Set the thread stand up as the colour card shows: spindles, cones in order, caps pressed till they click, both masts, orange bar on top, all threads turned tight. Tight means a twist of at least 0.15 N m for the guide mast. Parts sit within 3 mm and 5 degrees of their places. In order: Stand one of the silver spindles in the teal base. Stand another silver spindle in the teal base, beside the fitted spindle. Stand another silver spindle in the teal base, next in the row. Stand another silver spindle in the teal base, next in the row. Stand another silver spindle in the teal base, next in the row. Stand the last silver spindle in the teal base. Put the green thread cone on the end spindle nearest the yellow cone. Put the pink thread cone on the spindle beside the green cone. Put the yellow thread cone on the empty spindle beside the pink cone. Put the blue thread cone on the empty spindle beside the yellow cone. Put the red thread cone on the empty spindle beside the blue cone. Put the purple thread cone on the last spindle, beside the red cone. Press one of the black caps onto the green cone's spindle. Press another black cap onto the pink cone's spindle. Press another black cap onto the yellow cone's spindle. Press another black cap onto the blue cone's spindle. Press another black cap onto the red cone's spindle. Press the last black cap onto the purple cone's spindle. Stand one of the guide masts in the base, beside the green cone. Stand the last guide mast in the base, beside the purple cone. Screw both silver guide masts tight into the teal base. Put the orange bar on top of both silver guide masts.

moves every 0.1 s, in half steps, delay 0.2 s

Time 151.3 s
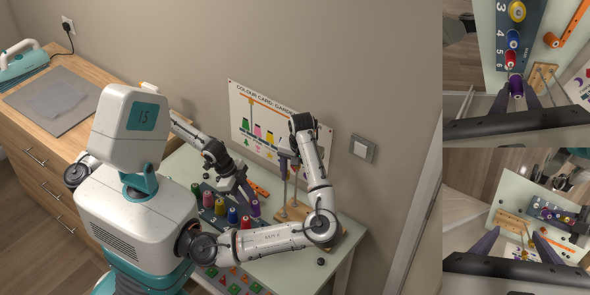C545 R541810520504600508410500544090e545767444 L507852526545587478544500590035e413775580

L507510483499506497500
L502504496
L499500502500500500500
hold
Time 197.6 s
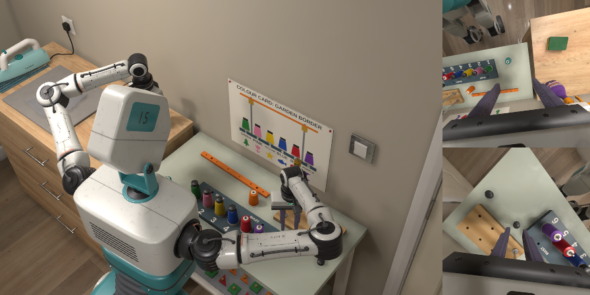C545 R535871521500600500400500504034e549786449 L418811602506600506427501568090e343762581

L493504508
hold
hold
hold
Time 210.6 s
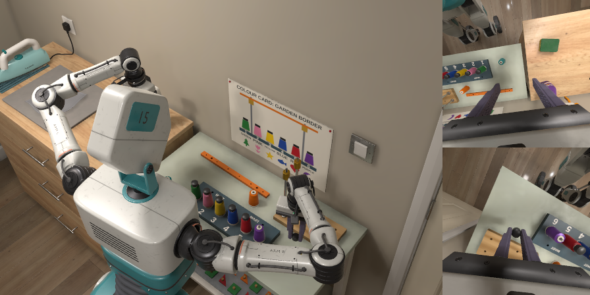C545 R537864507501600500407500537024e548787434 L413810607506600507426500567090e340763580

R417482535
R422488533
R444498525
R466510514
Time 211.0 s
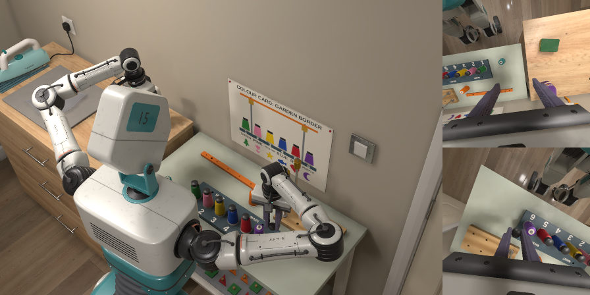C545 R518859515501600500407501537024e549783448 L413810607506600507426500567090e340763580

hold
R497504501
hold
R500500500
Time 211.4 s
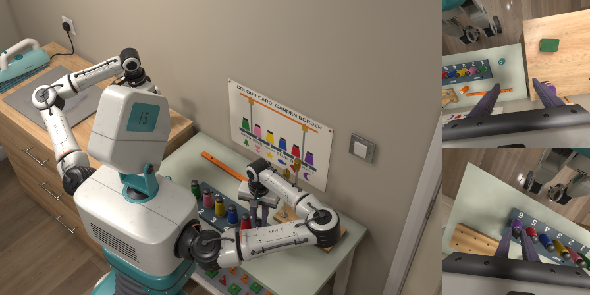C545 R509860519500600500407500537024e549782456 L413810607506600507426500567090e340763580

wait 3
R500502500
R499504502
R499506502
R500506500
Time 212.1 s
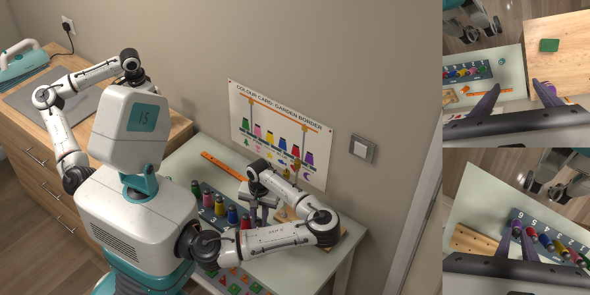C545 R509860519500600500407500537024e549782456 L413810607506600507426500567090e340763580

R500506500
R500506500e499496502
R500506500e499496502
R500506500e499498502
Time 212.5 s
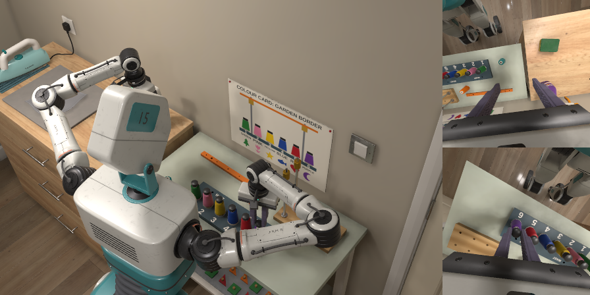C545 R509862519500600500407500537024e549783456 L413810607506600507426500567090e340763580

R500506500
R500506500
R500506500
R500506500
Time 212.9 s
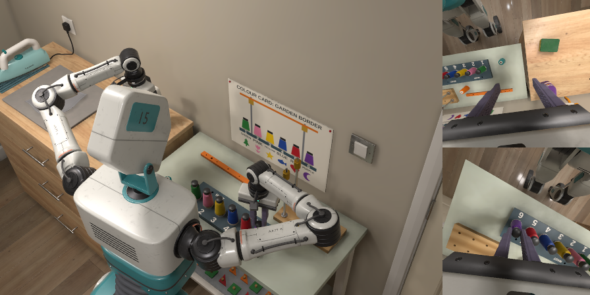C545 R509863519500600500407500537024e549782456 L413811607506600507426500567090e340763580

R500506500
hold
hold
hold
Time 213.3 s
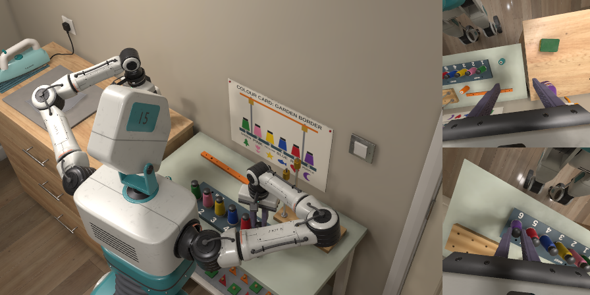C545 R509864519500600500407500537024e549783457 L413810607506600507426500567090e340763580

R500506500
R500512500
R500518500
R500524500
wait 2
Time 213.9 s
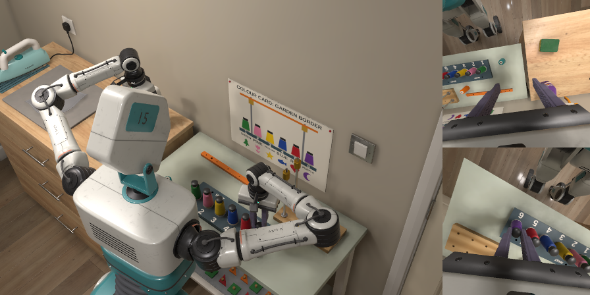C545 R509865519500600501407500537024e549783457 L413810607506600507426500567090e340763580

hold
hold
R502502501500500500500
hold
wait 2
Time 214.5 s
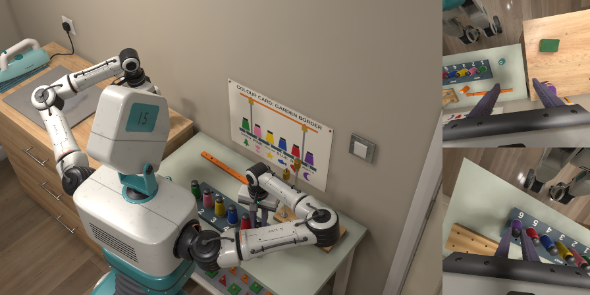C545 R509865520501600501407500537024e549783457 L413811607506600507426500567090e340764580

R500500500
hold
hold
hold
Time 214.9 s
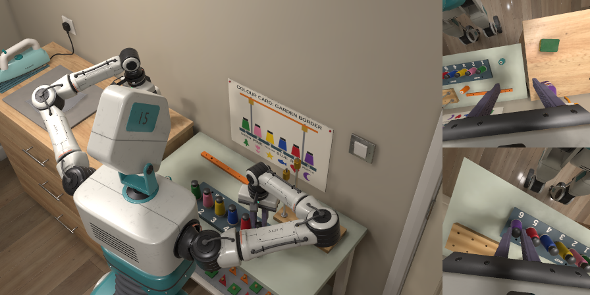C545 R509865520500600501407500537024e549783457 L413810607506600507426500567090e340763580

hold
R500500500500500500512
hold
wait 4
R500496500
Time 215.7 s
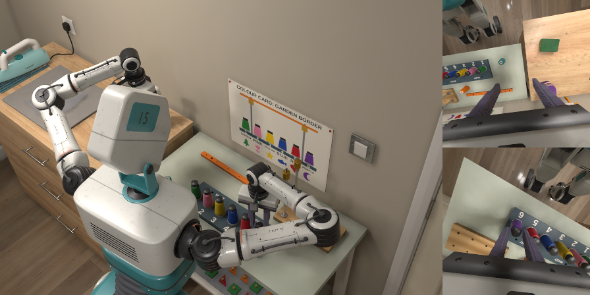C545 R509865520500600501407500537036e549783457 L413810607506600507426500567090e340763580

R499488497497500501500
R499462497
R500428500
R500404500500500500506
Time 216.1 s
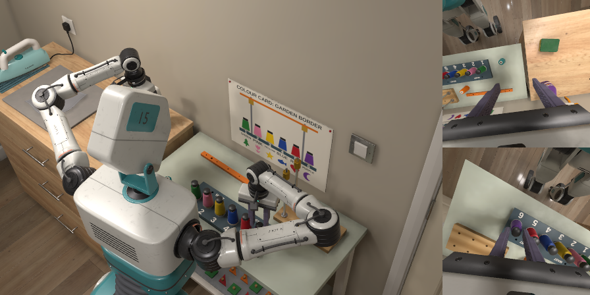C545 R509862519500600500407500537036e549783457 L413810607506600507426500567090e340763580

R502396501
R510398508500494500500e490460498
R520402521500486500500e488460508
R532412537500480500500e487466521
